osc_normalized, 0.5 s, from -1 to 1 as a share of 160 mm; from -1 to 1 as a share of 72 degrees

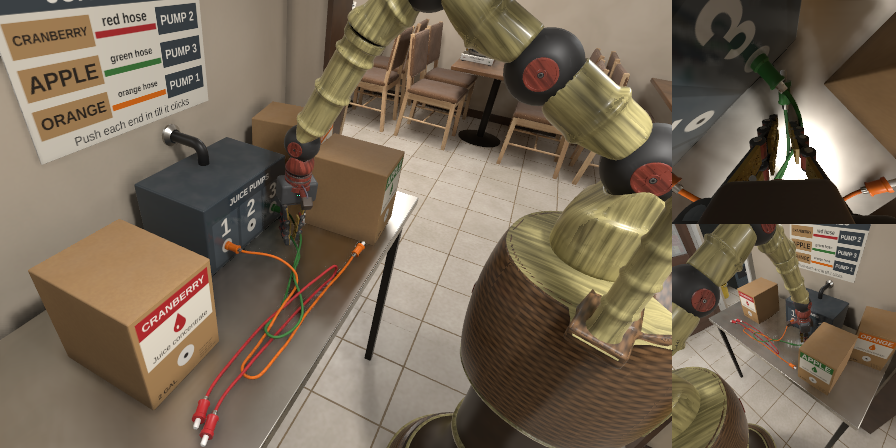R 662 168 25, 10 -1 -99, -42 -91 -3, 18. Base. Camera 35 769 686, 51 -64 -58, -74 -67 9

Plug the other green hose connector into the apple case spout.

[0.002, 0.003, 0.014, 0.000, 0.000, 0.000, 0.72, 0.000, 0.000, 0.000]
